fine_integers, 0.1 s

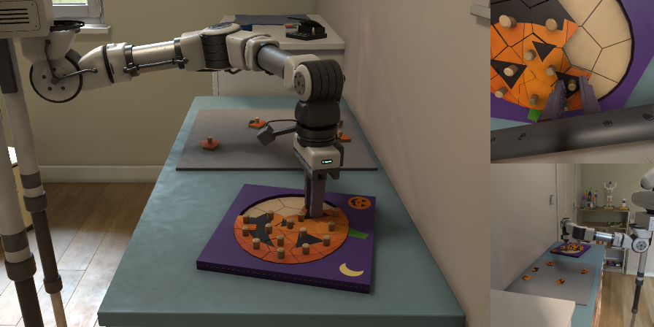R 665 -425 812, 0 0 -100, 8 100 0, 22. Base. Camera 342 -1174 1229, 24 89 -38, 96 -26 -1
66519,-42490,81228,1183,31385,-70,2197,0,0,0

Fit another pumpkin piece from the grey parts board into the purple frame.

66534,-42439,81632,1177,31371,-93,2198,-18,9,-1
